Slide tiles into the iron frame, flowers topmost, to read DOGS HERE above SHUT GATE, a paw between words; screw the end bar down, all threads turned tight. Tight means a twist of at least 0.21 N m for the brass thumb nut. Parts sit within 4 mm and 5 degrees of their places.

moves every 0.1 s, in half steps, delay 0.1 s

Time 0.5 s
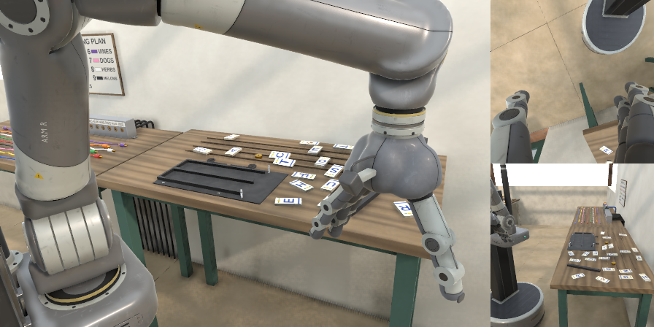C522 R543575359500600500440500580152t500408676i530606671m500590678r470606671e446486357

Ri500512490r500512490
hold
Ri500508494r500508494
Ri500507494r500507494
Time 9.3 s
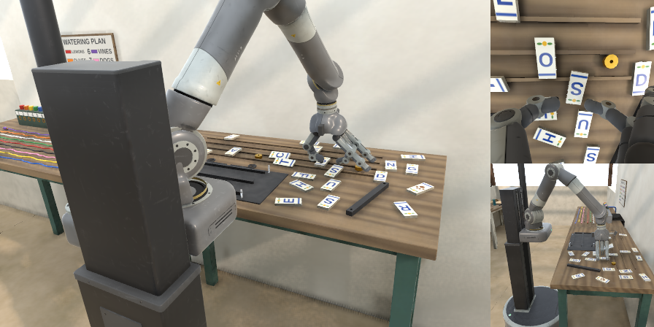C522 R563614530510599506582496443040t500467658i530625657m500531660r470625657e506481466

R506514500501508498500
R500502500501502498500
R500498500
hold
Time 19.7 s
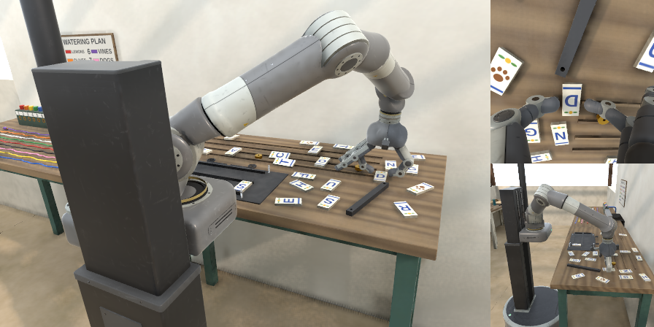C522 R598620516496600508409493542040t500467658i530625657m500530660r470625657e542513439

R500520497492500503500
R501518498
R500508500
hold
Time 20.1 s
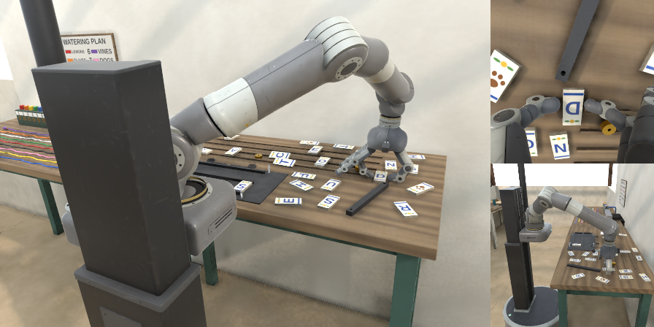C522 R598623515494600503410494542039t500468657i530625657m500530660r470625657e543516443

hold
Rt500499502
hold
hold
Rt500498503
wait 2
Rt500504501m500495500
hold
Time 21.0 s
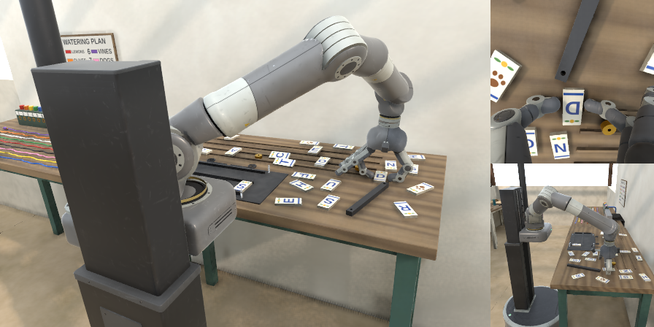C522 R598623515495600503410494542039t500468657i530625657m500530660r470625657e543515444

Rm500495500
Rt500503501m500495500
Rt500503501m500495500
Rt500498501m500498500
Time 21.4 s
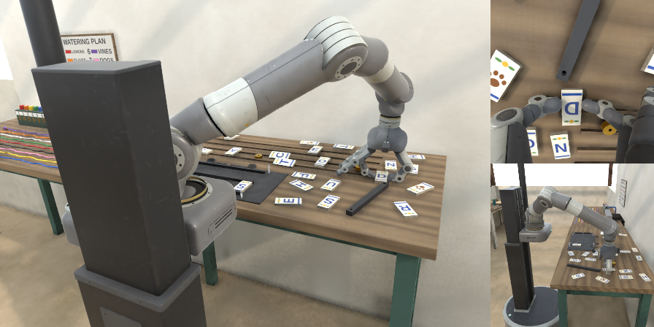C522 R598623515495600503410494542031t500471657i530625657m500525660r470625657e543516444

Rt500500499i500499501m500497498r500499501
Rt500501499i500496504m500495497r500496504
R497500500i500493506m500496498r500493506
R497490500t500503500i500492507m500495498r500492507
R496472502t500504500i500493506m500496499r500493506
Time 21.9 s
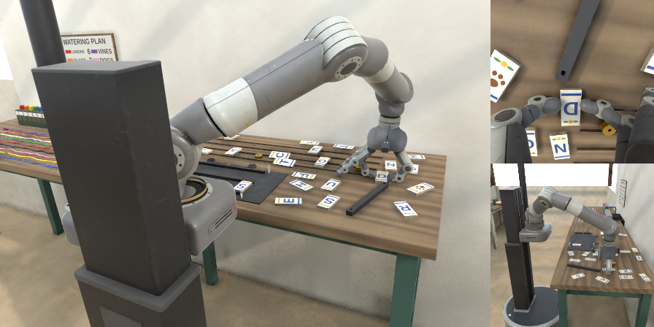C522 R598624515494600503410494542029t500470657i530621660m500523659r470622660e543516444

R494448500i500494505r500494505
R476442501502500501500t500504499i500495504m500495499r500495504
R445448503500500503500t500504499i500495503r500495504e477460481
R415464507502502504500i500495503m500494498r500495503
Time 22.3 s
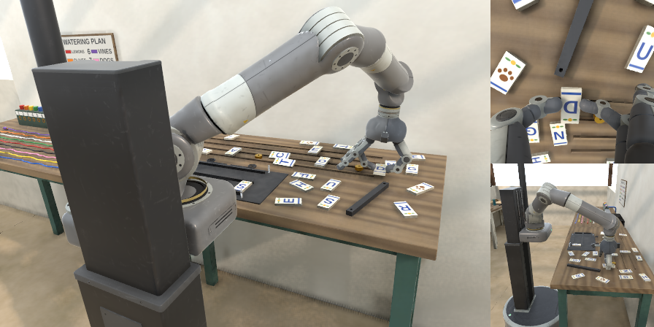C522 R595615515494600503410493542027t500472658i530614666m500522660r470614666e540510442

R394478510502502504500t500505498
R382486509502502507500r500497502
R377488511502502507500i500503498r500494503
R379490510502502507500e467464483
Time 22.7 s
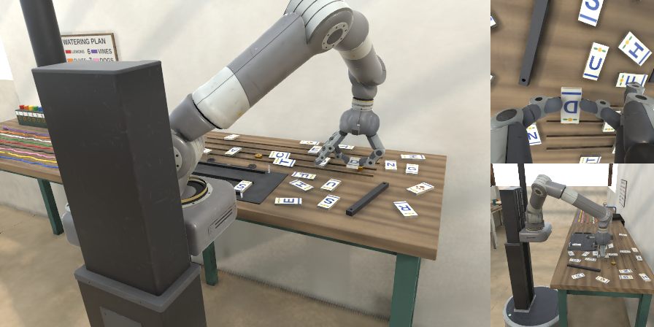C522 R573609517491599505410490543027t500472658i530603673m500522660r470609669e533499437

R377492511502502507500e470470485
R379498510502502507500r500494503
R379504510502502507500r500494503
R379506510503502505500
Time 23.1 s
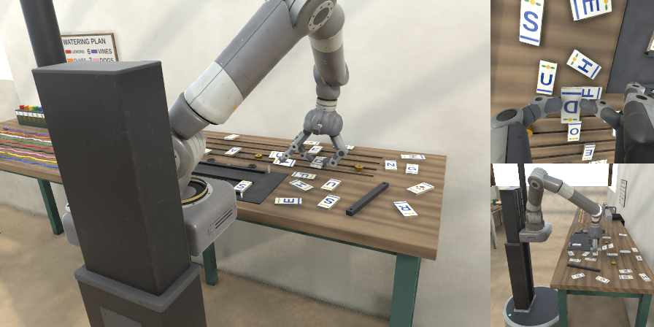C522 R546608520487599506412486545027t500472658i530604673m500522660r470602673e525491435

R379508510505502507500r500495502
R386512511503502508500
R400520509502502507500e495496515
R425532507502502504500e507506519
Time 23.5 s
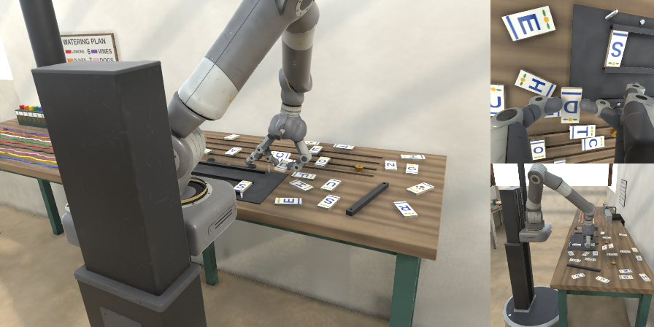C522 R519611522484598509413482546027t500472658i530604673m500522660r470596676e518485437

R458542503e517514523
R483538501e520516520
R496524502e515514513
R500510500502500501500e509508505
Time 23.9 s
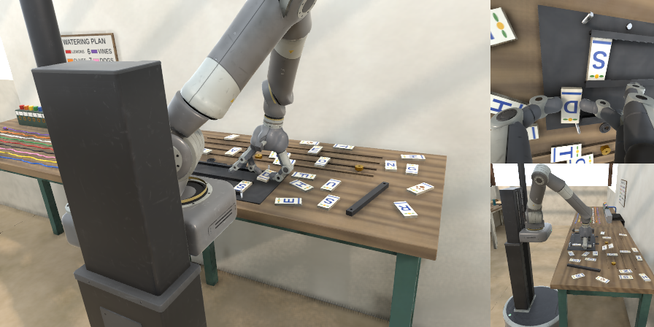C522 R508619523482598509414480547027t500472658i530604673m500522660r470595676e520487441

Re504504501
hold
hold
hold
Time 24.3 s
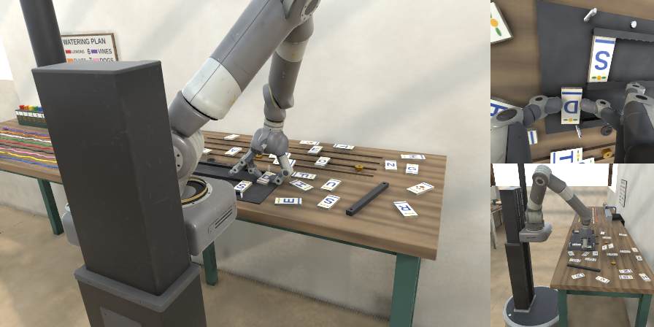C522 R508621523482598510414479547027t500472658i530604673m500522661r470595676e521488442

hold
R499500502t500502499i500502499m500496499
R497500503t500499500i500501500m500499500
Rt500498500m500502500
R499498502t500497500m500503500
R503498505t500496500i500501499m500506500r500502499
